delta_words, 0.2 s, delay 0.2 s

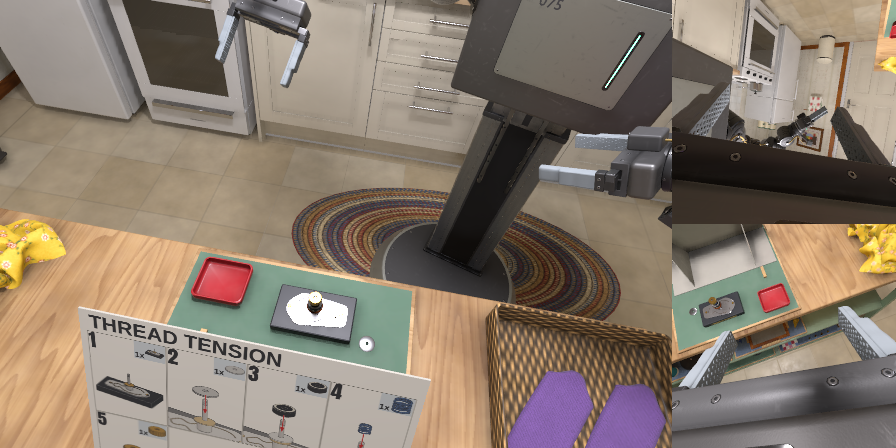R -115 393 628, -33 67 -67, -93 -10 36, 110. L 366 397 446, -62 48 62, -73 -7 -68, 110. Base. Camera 1540, 5 79 61, 100 -6 0

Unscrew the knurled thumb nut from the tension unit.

R up 1 tipaway 0 L right 1 tipaway 0 B501500371
